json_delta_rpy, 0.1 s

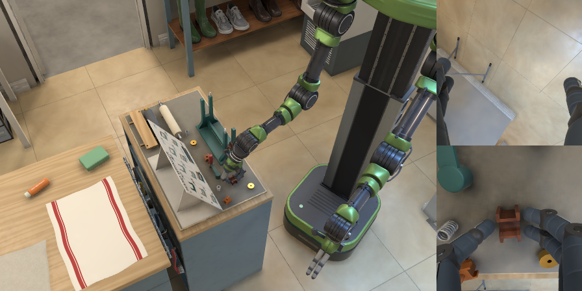R 590 -311 896, 0 0 -100, -94 33 0, 32, tips 0 -25 146, 12 24 147, -12 24 146. L 727 220 980, 48 0 -88, -88 0 -48, 126, tips 0 75 145, 12 -74 147, -12 -74 147. Base. Camera 1464 382 2571, -46 -41 -79, -64 76 -2

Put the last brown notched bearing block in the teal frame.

{"right": {"grip": 0.18, "thumb": {"thumb_x": 0.0, "thumb_y": 1.8, "thumb_z": 0.0}, "index": {"index_x": 0.0, "index_y": -1.9, "index_z": 0.0}, "middle": {"middle_x": 0.0, "middle_y": -2.0, "middle_z": 0.0}}}
